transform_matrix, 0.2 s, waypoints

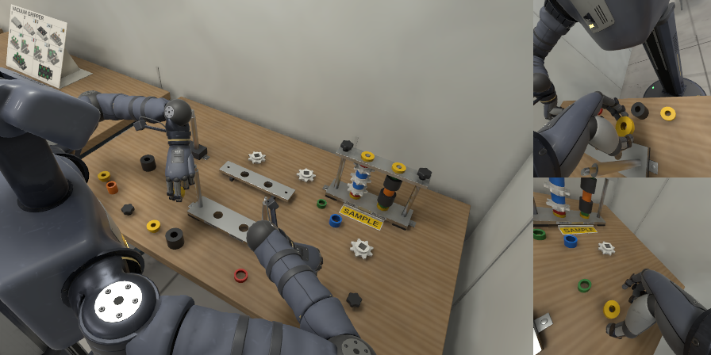R 480 -209 69, 11 13 -98, 78 -63 0, 50, tips 15 3 124, 15 91 126, 6 44 74, -10 40 66, -22 39 60. L 325 156 144, -1 1 -100, 54 84 0, 31, tips 15 -22 124, 24 -68 125, 7 -69 125, -10 -42 56, -22 -42 51. Camera 79 -514 849, 48 55 -69, 78 -62 4
right matrix: 0.619 0.778 0.112 0.480 0.766 -0.629 0.133 -0.209 0.174 0.003 -0.985 0.069; gripper: 0.050; thumb: 0.015 0.003 0.124; index: 0.015 0.091 0.126; middle: 0.006 0.044 0.074; ring: -0.010 0.040 0.066; little: -0.022 0.039 0.060
left matrix: -0.840 0.542 -0.011 0.325 0.542 0.840 0.010 0.156 0.015 0.002 -1.000 0.144; gripper: 0.031; thumb: 0.015 -0.022 0.124; index: 0.024 -0.068 0.125; middle: 0.007 -0.069 0.125; ring: -0.010 -0.042 0.056; little: -0.022 -0.042 0.051

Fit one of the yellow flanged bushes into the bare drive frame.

right matrix: 0.611 0.784 0.110 0.480 0.773 -0.621 0.133 -0.208 0.173 0.004 -0.985 0.070; gripper: 0.049; thumb: 0.015 0.002 0.124; index: 0.015 0.090 0.125; little: -0.021 0.039 0.060
left matrix: -0.815 0.579 -0.011 0.367 0.579 0.815 0.006 0.089 0.012 -0.001 -1.000 0.099; gripper: 0.016; thumb: 0.016 -0.039 0.120; index: 0.023 -0.061 0.123; middle: 0.006 -0.061 0.122
